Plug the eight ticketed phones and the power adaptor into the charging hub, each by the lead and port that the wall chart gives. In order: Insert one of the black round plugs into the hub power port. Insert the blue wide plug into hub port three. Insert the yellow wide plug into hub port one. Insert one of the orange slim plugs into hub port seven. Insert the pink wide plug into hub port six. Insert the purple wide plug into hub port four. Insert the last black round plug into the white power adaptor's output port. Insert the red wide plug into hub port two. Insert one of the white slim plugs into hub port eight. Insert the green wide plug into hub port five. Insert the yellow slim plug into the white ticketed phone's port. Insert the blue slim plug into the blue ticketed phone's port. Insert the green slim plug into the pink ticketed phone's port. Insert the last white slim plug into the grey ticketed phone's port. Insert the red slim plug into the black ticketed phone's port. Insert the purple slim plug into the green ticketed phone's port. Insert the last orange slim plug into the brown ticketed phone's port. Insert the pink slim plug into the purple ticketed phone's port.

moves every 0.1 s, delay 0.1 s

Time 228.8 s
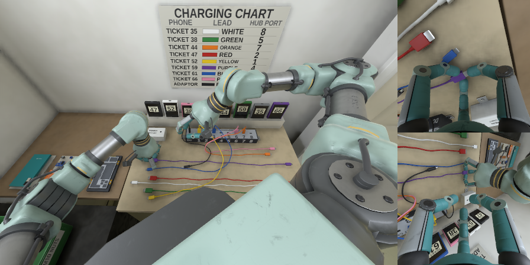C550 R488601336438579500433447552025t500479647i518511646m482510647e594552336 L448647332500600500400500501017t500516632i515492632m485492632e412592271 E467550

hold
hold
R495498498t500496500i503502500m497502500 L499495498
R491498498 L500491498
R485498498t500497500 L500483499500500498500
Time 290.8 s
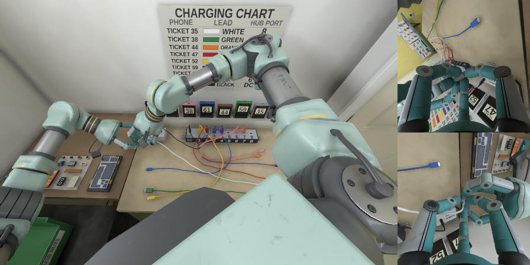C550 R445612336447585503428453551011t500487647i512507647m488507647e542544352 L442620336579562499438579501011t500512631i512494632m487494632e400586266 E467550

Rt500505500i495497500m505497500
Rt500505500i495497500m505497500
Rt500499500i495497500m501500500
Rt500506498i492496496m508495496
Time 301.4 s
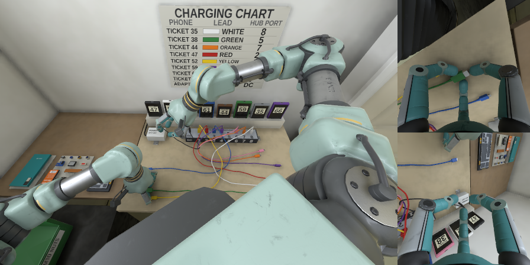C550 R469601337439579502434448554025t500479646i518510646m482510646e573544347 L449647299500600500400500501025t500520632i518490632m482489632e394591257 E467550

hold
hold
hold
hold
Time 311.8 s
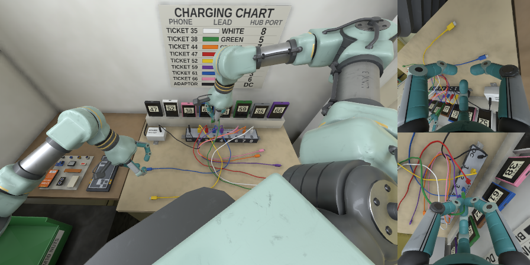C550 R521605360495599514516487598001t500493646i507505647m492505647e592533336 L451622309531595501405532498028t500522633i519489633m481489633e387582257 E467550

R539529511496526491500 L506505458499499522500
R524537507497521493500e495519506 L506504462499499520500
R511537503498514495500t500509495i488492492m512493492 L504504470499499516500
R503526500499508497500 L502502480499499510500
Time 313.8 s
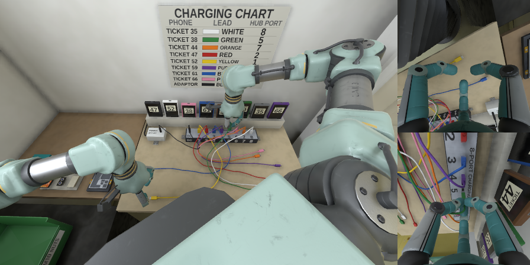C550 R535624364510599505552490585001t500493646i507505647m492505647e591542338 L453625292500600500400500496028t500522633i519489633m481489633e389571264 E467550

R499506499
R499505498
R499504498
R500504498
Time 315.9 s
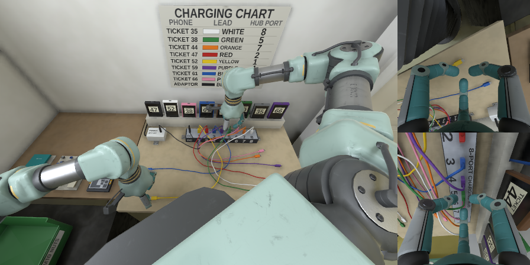C550 R534621363508599506550490586028t500479646i518511646m480512647e594541336 L454633292500600500400500496020t500518632i516491632m485491632e391578262 E467550

R471456479507474509500m502499500 L502514499m499500500
R457471478508469510500m503498500 L501513499
R449482479509468510500 L501514499
R445489480509468510500 L500513499
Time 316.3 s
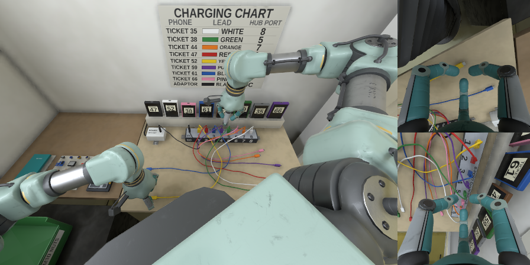C550 R524607357494599515523486596026t500479646i518510646m481511647e594538336 L455638292499600500400499496020t500518633i515491633m484491632e392583262 E467550

R444491481509468511500 L501512499
R445491480509468512500 L501513499
R446492480509467512500e479501512 L501515499
R445494480509467512500 L500514498
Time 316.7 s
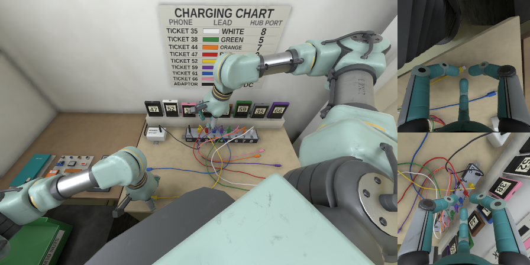C550 R504604351474595520487476596026t500479646i518510646m482510647e588538340 L455643293500600500400500496021t500518633i515491633m484491632e394587260 E467550

R444496480509467511500 L500511498
R442498480508468511500
R442498480508468512500
R442499481508468512500
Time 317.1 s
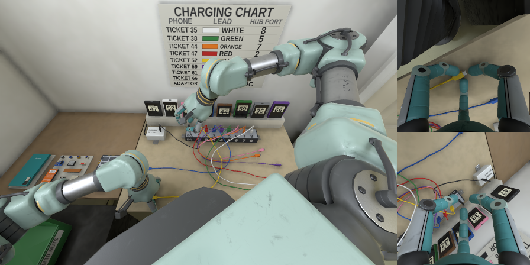C550 R483602344455588515455463582026t500479646i518510646m482510647e577540345 L455646292499600500400499496020t500518633i515491633m484491632e394589259 E467550

R445499482509469512500
R453499484508473510500 Li501500500
R463499487506479508500
R478499492503488505500
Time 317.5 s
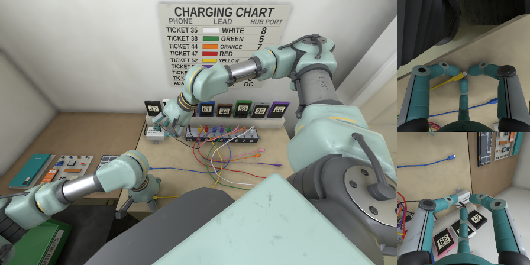C550 R465602338441580504435449557026t500479646i518510646m482510647e567544349 L456646292499600500400499496020t500518633i516491633m484491632e394589259 E467550

hold
R498498498501499501500
Lt500500499
hold
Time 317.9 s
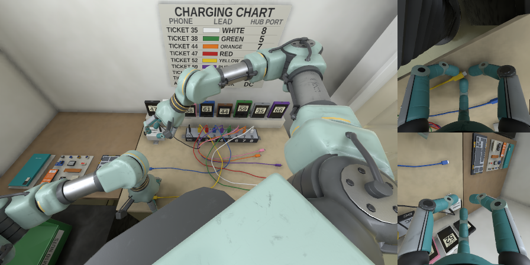C550 R461602337438578501433446551026t500479646i518510646m482510647e566545349 L456646292499600500400499496021t500518633i516491633m484491632e394589259 E467550

hold
Lt500500501
L499499499t500500501
L499499498
R500499498 Li499500500
L499499498
hold
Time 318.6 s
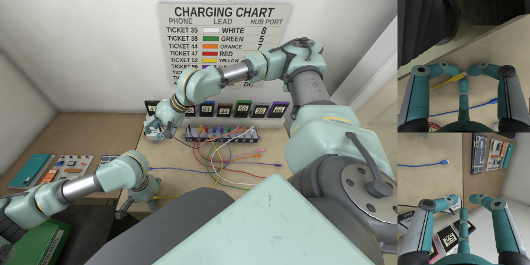C550 R461602337438578502433446551026t500479646i518510646m482510647e565545349 L455646292500600500400500496020t500518633i516491632m484491632e394589259 E467550

hold
Lt500495500i496502500m504502500
hold
L500500499t500495500i496503500m504502500
Lt500496500i496503500m504502500
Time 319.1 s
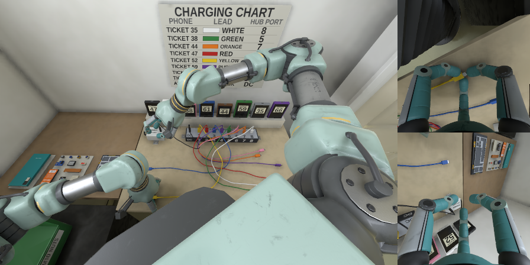C550 R461602337438578502433446551026t500479646i518510646m482510647e566545350 L455646292500600500400500496013t500513633i513493633m487493633e394589259 E467550

Lt500496500i501500500m500499500
L499499499t500496500i500499500m500499500
Lt500499499i497501498m503501498
Lt500499498i494503497m506504497
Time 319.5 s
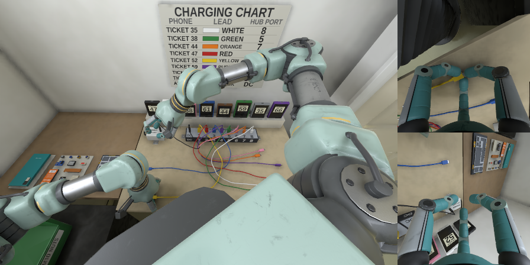C550 R461602337438578502433446551026t500479646i518510646m482510647e566545350 L455646293500600500400500496011t500510633i513493633m487492633e394589259 E467550

hold
Lm506503497
hold
Li494502496
Lm506501496
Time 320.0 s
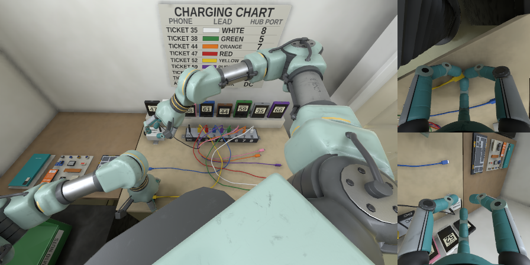C550 R461602337438578502433446551026t500479646i518510646m482510647e565545349 L455646292499600500400499496010t500510632i513494633m487494633e394589259 E467550

hold
Rt500497500i503502500m497502500 L500498498
L500494498
Rt500497500 L500488500500500499500
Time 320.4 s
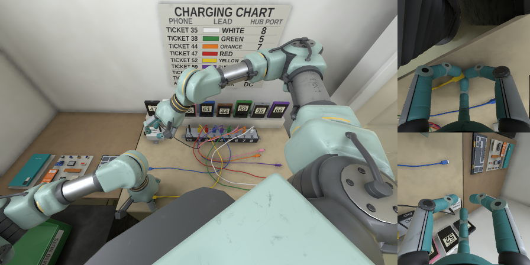C550 R461602337438578502433446551030t500477646i520511646m480511647e566545349 L455645292499600500400499496010t500510632i513494633m487494633e394589259 E467550

R500498498 L500482505500500497500
L499477515500500492500
R500497498 L499474529500500484500
L498474539500501478500
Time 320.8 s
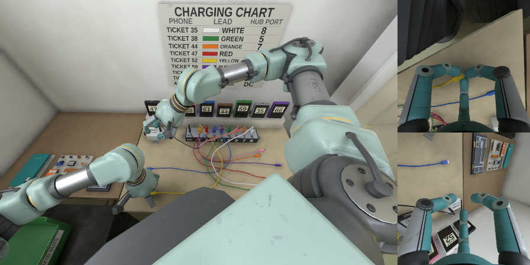C550 R461602337438578502433446551033t500476646i521512647m479512647e565545349 L455639297508600500400508496010t500510632i513494633m487494632e392585259 E467550

R499497498500499499500 L498476545501502474500e500512490
L497478546501502474500e506514495
L498479547501501473500
R500498498 L499479546501501473500i493501496
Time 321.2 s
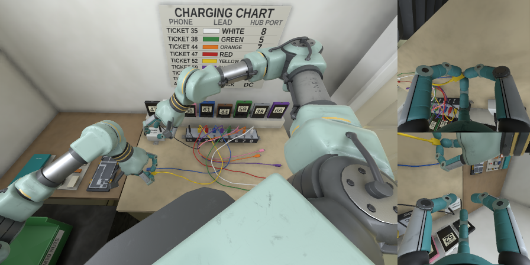C550 R461602337439579501432447551033t500476646i521512647m479512647e565545350 L456631314538592499408538498010t500510632i513494633m487494632e393590258 E467550

L499479547501501473500
L499479547501501474500
L499480547501501474500t500500501
R499498498 L499482542501501476500
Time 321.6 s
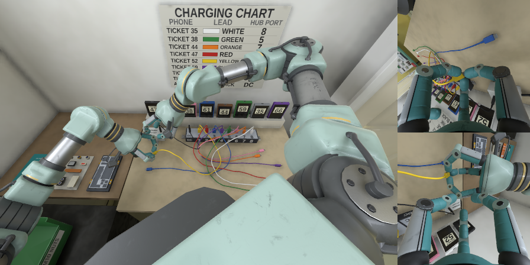C550 R461601337439579501432447551033t500476646i521512647m479512647e565545349 L456624331566575499425566499010t500510632i513494633m487494633e400590264 E467550

R499497498 L499485534501501480500
L500489522501500487500m507500496
L500494510
hold
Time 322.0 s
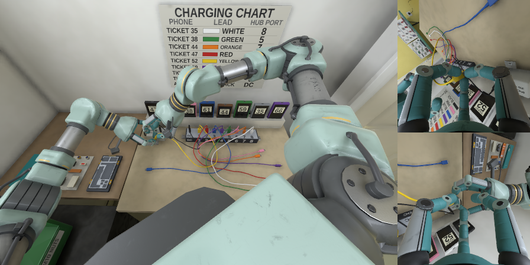C550 R461601337439579501432447551033t500476646i521512647m479512647e565544349 L456620340579561499439579500010t500510632i513494633m487494633e407587270 E467550

hold
R500499498
hold
R500501500500500498500t500502500i499499500m501500500 Li493500496
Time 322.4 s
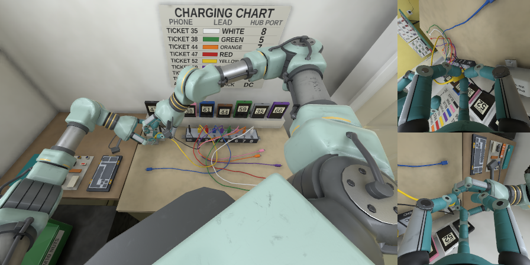C550 R461601337439579501432447551033t500476646i521512647m479512647e565544349 L456620341579562499438579500010t500511632i513494633m487493633e407588270 E467550

R500505502501501494500t500504499i495497498m506497498
R499510504502502490500t500503500i497498500m503498500 L500498498
R498513505502503488500t500504499i494497498m506496498
R498514505502502488500t500499501i501501501m499500501
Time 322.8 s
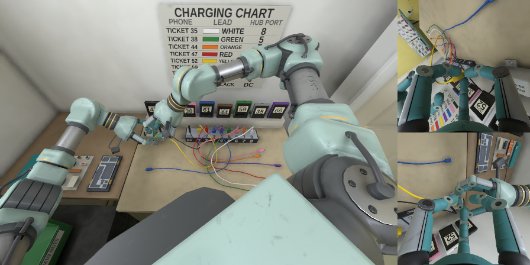C550 R461604338446584503429453551024t500479646i518510646m483510646e560543350 L456620341579562499438579500010t500510632i513494633m487493633e407588270 E467550

R498515505t500502499i498499499m503498499
R499515504t500499501i501501501m498501501
R498514501
R497510500
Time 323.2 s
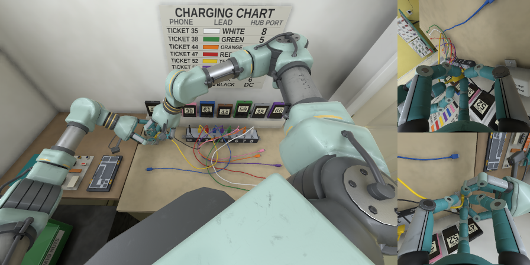C550 R461610340452588504426457551024t500479647i517510646m483510646e556544351 L456620341579562499438579500010t500510632i513494633m487493633e407588270 E467550

hold
hold
R499499498
hold
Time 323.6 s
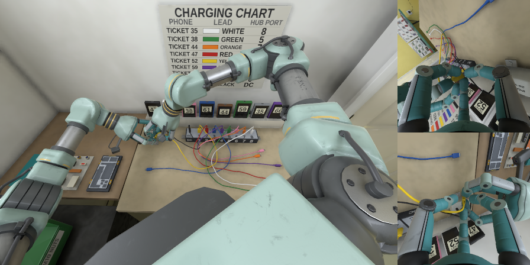C550 R460612341452588504426457552025t500479647i518510646m482510647e555545351 L456620341579562499438579500010t500510632i513494633m487493633e407588270 E467550

hold
Rt500506500i496498500m504498500
hold
Rt500506500i496497500m505498500
Rt500506500i496497500m505498500
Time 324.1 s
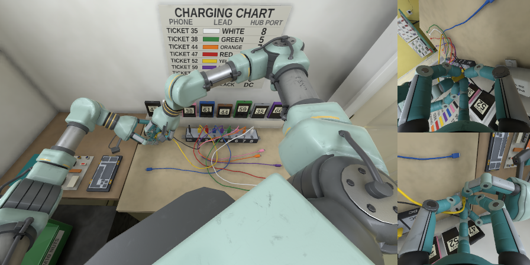C550 R460612341452588504426457552016t500485647i514509646m486508647e555545351 L456620341579562499438579500010t500510632i513494633m487493633e407588270 E467550

Rt500506500i496497500m504498500
Rt500506500i496498500m504497500
Rt500506500i496498500m505497500
Ri496498500m505497500 Lt500498498i494502497m505502497
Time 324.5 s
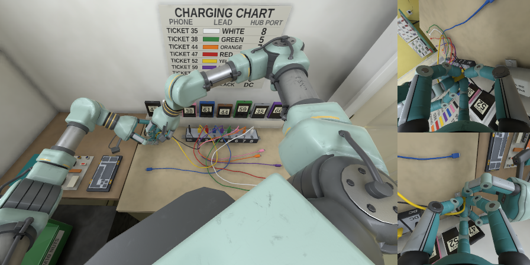C550 R460612341452588504426457552005t500491647i510506647m490506647e555545351 L456620341579562499438579500010t500511632i513494633m487493633e407588270 E467550

Rt500500499i496497500m503498500
Rt500506497i494496497m506496497
R499499498t500509496i492495495m509495495
hold
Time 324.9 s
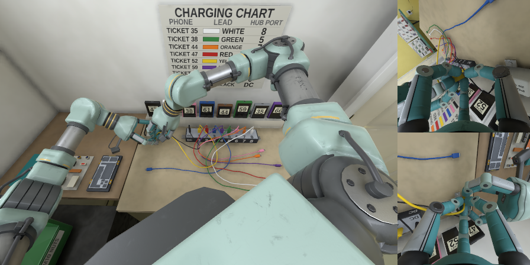C550 R460612341452588505426457552002t500492647i508505647m492504647e555545351 L456620341579562499438579500010t500511632i512494633m487494632e407588270 E467550

hold
Rt500509496i492495495m508495495
Rt500509495i491494494m509494494
Rt500510495i489493494m510494494
Rt500511494i488493493m511493493 Lt500499499i497501498m504500498
Ri487492492m512492492 Lt500499500i499500500m501500500
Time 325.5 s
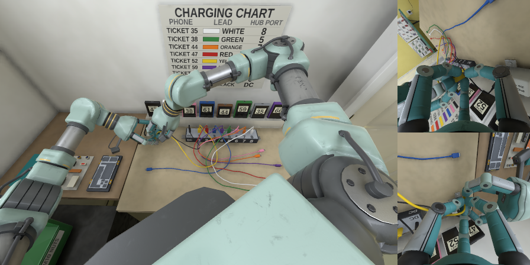C550 R460612341452588505426457552000t500494647i508505647m493504646e555545351 L456620341579562499438579500010t500511632i512495632m487494632e407588270 E467550

Rt500512494 Lt500501500i501499500m499499500
Rt500511495i488493493m512493493 Lt500503500i502498500m498499500
Lt500504500i503498500m496498500
Rt500510494 Lt500507500i505497500m495497500
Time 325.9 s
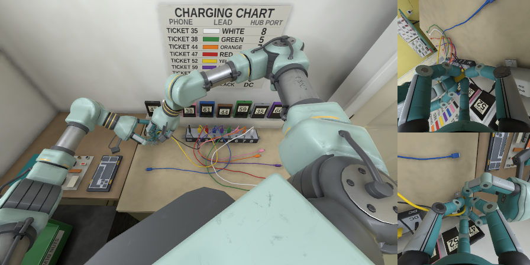C550 R460612340452588504426457551000t500494647i508506647m493505647e555545351 L456620341579562499438579500014t500513632i514493632m485494632e407588270 E467550

Rt500511494i488492492 Lt500506500i504497500m497497500
Li502498500m499498500
Lt500502500
Li500499500
L499498498m500499500
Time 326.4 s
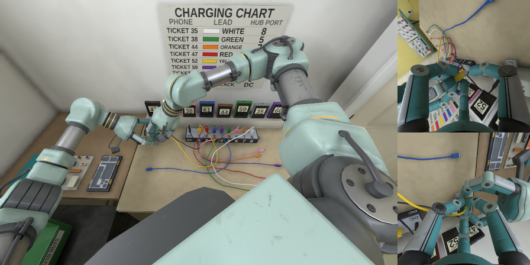C550 R460612340452588504426457552000t500494647i508506647m493505647e555545351 L456620341579562499438579500023t500519632i517491633m482491632e407588270 E467550

L496496498
R500497499500502499500 L491494498
R500492502499505498500 L485494498
R501484507497511497500 L480495499
R502471516495519495500 L478497499
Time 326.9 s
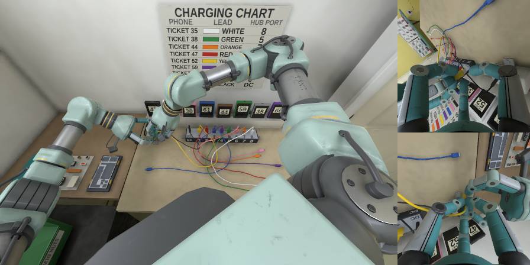C550 R460611341453588505427458554000t500494647i508506647m493505647e554543351 L453618341579562499438579500024t500520632i517490633m482490632e405586270 E467550

R503461522494527493500 L481498498
R503455527493531492500 L488499495500500503500
R503454528493533491500e481454493 L495500492500500507500
R503456528492533491500e479455491 L498501486500499515500
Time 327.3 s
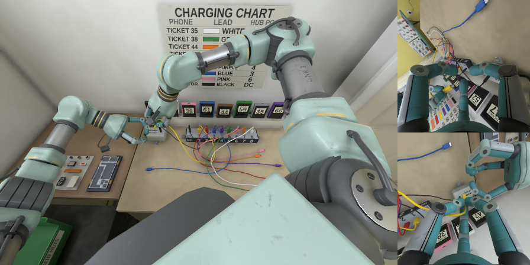C550 R461598350463592512445468578000t500494647i508506647m493505647e551529350 L447618340578563499437578500024t500520632i517490633m482490632e403584269 E467550

R503460530493533491500e477461491 L499502482500498521500
R504470532493532491500e475471492 L498503478500497525500
R504481535493532491500 L499503478499497525500
R505492539492533491500 L498504478499497525500
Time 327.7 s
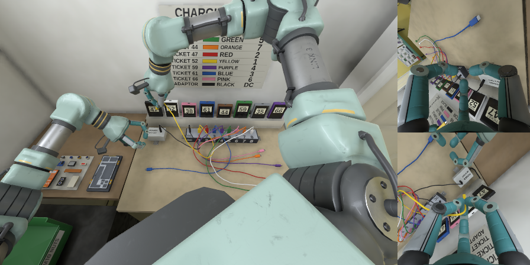C550 R463586361479597514478481596000t500494647i508505647m493505647e544517347 L446620335560580501420560498024t500520632i517490633m482490632e397583265 E467550

R505499541492533491500 L499505479499498525500
R506502542493533491500 L498505479499498526500
R506503541493532491500 L500505479499498526500
R505505539494532491500e458523502 L499504478499498526500
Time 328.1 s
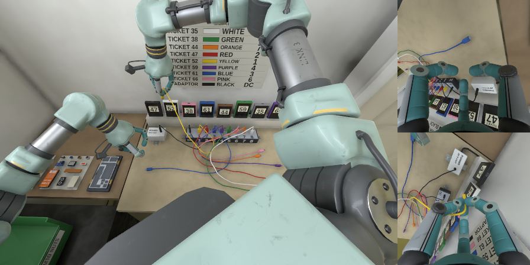C550 R465586376495599510516491598000t500494647i508505647m493505647e533516346 L445623328533595501406533495024t500520632i517490633m482490632e394577265 E467550

R504509533494531492500e458532503 L499504479499498524500
R503516521495526493500i486491491m513491491e465534503 L499503482499498520500
R502519509496519495500t500513493i485491490m515490490e474529502 L500503487500498515500
R501514501498511497500i484490490e485518500 L500501492
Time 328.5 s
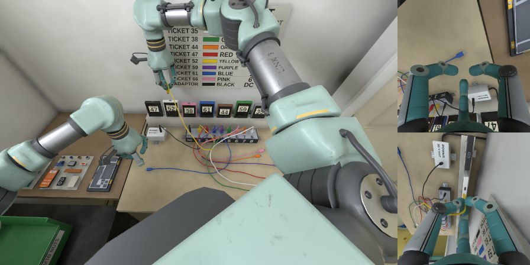C550 R467590387506600501548496587000t500494647i508505647m493505647e522526346 L444625321505600501400505492024t500520632i517490633m482490632e395571268 E467550

Rt500511494i488492492m512492492 L500500495500500503500
hold
L500498498
hold
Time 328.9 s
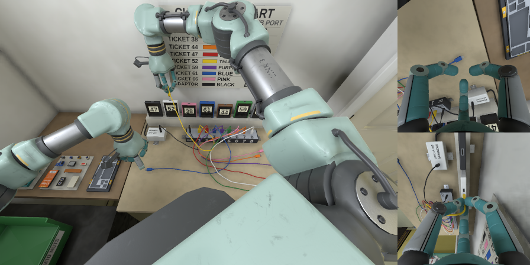C550 R467593387508600500554496584000t500495647i508505647m493505647e521527347 L443625320500600501400501492024t500520632i517490633m482490632e395570269 E467550

hold
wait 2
L501498499
hold
hold
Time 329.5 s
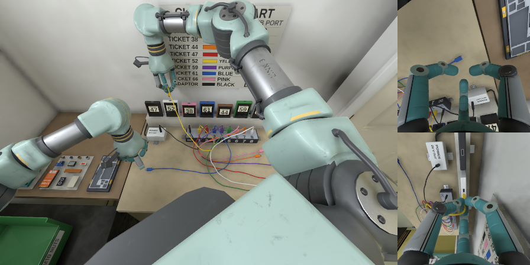C550 R467593387508600500554496584000t500495647i508505647m493505647e521527347 L444625320501600501400501492024t500520632i517490633m482490632e395570269 E467550

L500499498
hold
hold
R500502497501501500500
R501506497502501500500
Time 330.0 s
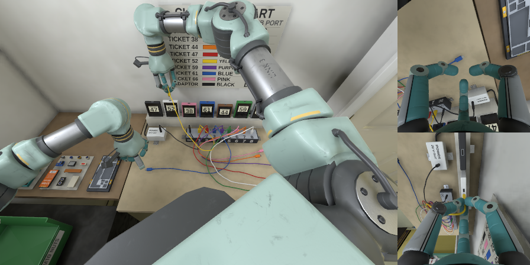C550 R467593387508600500554496584000t500495647i508505647m493504647e521527347 L444625320501600501400501492024t500520632i517490633m482490632e395570269 E467550

R501508496502502500500
R501508497502502500500
R500507497502502500500
R500506498
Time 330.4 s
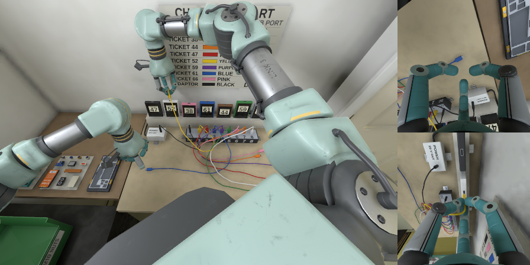C550 R467597387508600502556494583000t500495647i508505647m493504647e522528347 L444625320501600501400501492024t500520632i517490633m482490632e395570269 E467550

R500505498
R501505498
R501504498
R501505498i487492492
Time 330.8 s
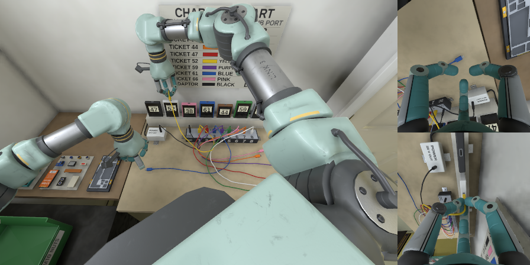C550 R467598387508600503556493582000t500495647i508505647m493504647e522529347 L444625320501600501400501492024t500520632i517490633m482490632e395570269 E467550

R500506498t500512493i485491491m514491491
R500507498t500513492i484490489m516490489
R500508498t500514492i483489489m517490489
R500509498
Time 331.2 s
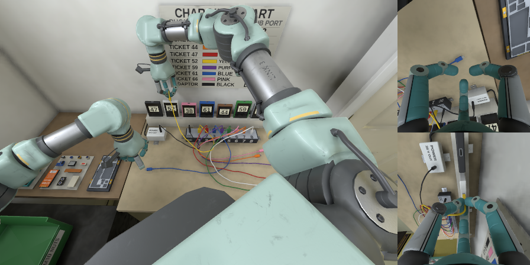C550 R467599387508600503556493582000t500495647i508505646m494504646e522530348 L444625321501600501400501492024t500520632i517490633m482490632e395570269 E467550

R500509498
hold
hold
hold
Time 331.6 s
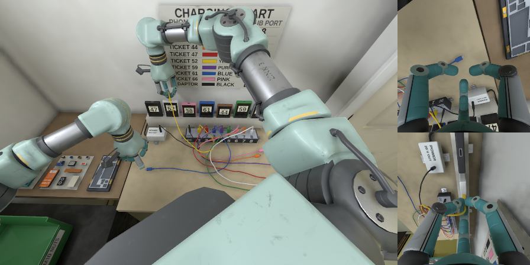C550 R467600387508600503556493582000t500495647i508505646m494504646e521530348 L444625321501600501400501492024t500520632i517490633m482490632e395570270 E467550

R501503497t500513492i484490489m516491489 L500502499i499500500m501500500
R501501497t500505496i491494494m508495494 L501505499t500497499i496502498m504502498
R501500498t500492499i503501498m496502498 L501509499t500499500i499501500m502501500
R500499498t500487499i509505500m489506500 L501511500500499501500t500498499i498501499m502501499e506514500
R500492498t500485500i511506501m488507501 L502513499t500500501i501500501m499500501e506516499
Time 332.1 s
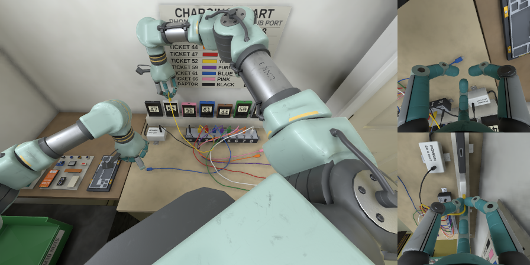C550 R467600387508600503556493582003t500491646i509505645m492504645e522530348 L444628320501600500400501492020t500518632i515491632m485491632e396572269 E467550

R500482496501499501500m490506502 L502513498e506515499
R502468489503492503500t500496501i504502501m496503501 L502513498
R504459480505483506500m499501500 L502513498500500500500
R507464471507475508500i499500500 L502514499
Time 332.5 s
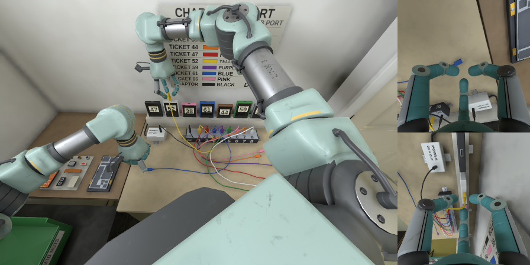C550 R467594385506600505552493585027t500478646i518511647m482511647e527524347 L445633320500600500400500491020t500518633i516491633m484491632e398577268 E467550

R510477466508471510500 L502513499500499500500
R512491464508469510500 L502514499
R513497464509469511500 L501513499
R513499464509468511500 L501512499
